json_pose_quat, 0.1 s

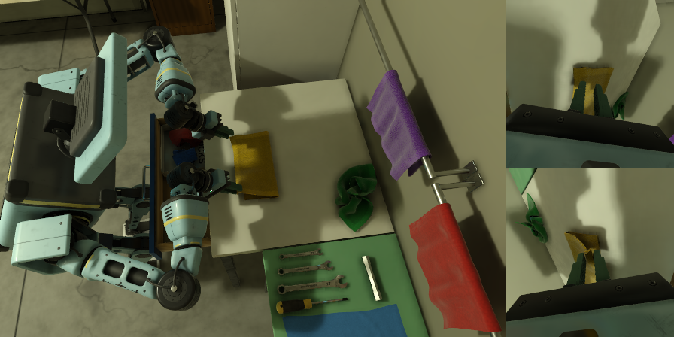R 565 -105 178, 71 0 -71, -71 -1 -71, 16. L 567 112 178, 71 -1 -71, 71 -1 71, 16. Base. Camera 558 -548 1212, 6 44 -90, 99 -16 -1
{"right": {"position": [0.565, -0.105, 0.178], "rotation": [0.269, -0.655, 0.652, -0.273], "gripper": 0.016}, "left": {"position": [0.567, 0.112, 0.178], "rotation": [0.274, 0.659, 0.648, 0.268], "gripper": 0.016}, "base": [0.000, 0.000, 0.000]}

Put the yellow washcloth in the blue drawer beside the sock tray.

{"right": {"position": [0.558, -0.105, 0.190], "rotation": [0.268, -0.655, 0.652, -0.273]}, "left": {"position": [0.560, 0.112, 0.190], "rotation": [0.273, 0.659, 0.648, 0.267]}}
